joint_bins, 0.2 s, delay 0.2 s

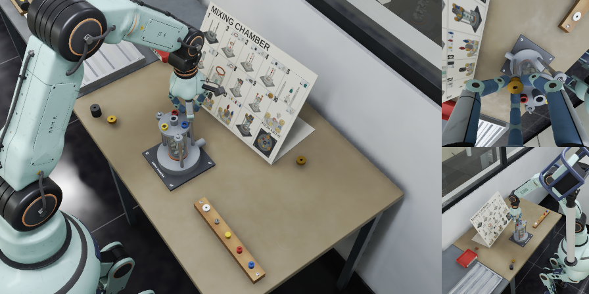R joints -13 18 108 -3 45 -165, 425 104 185, -1 0 -100, -100 -1 1, 21, tips 0 -19 146, 16 9 146, -16 9 146. Torso joints 219. Base. Camera -9 -684 1235, 33 49 -81, 82 -57 -1

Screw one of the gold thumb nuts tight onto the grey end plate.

128 128 128 129 128 213 12 128 128 128 128 129 129 128 128 128 128 128 128 128
